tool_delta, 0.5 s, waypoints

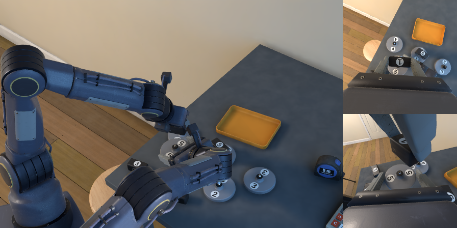R -116 1218 1082, -52 48 71, 81 0 59, 89. L -111 1132 1101, 18 87 46, 93 0 -37, 59. Camera 2162, -8 70 71, 99 11 0

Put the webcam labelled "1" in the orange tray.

R457501523500500500484 L577553565492501514488
